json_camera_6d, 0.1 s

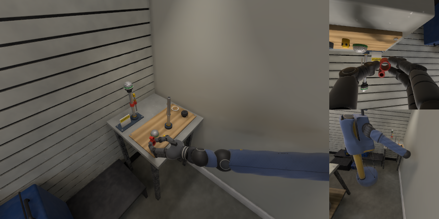R -53 188 737, -79 -8 60, -55 52 -66, 20, tips 0 -22 176, 15 19 178, -15 22 178. Base. Head 11 40. Camera 1463, 0 -76 -65
{"arm": {"position": [-0.053, 0.188, 0.737], "rotation": [0.261, 0.854, 0.451, -0.550, 0.515, -0.657], "gripper": 0.020, "thumb": [0.000, -0.022, 0.176], "index": [0.015, 0.019, 0.178], "middle": [-0.015, 0.022, 0.178]}, "base": [0.000, 0.000, 0.000], "head": [0.200, 0.701]}

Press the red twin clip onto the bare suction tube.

{"arm": {"position": [-0.054, 0.199, 0.743], "rotation": [0.113, 0.895, 0.432, -0.645, 0.396, -0.653], "gripper": 0.005, "thumb": [0.000, -0.010, 0.171], "index": [0.015, 0.010, 0.175], "middle": [-0.015, 0.012, 0.175]}, "base": [0.000, 0.000, 0.000], "head": [0.200, 0.702]}
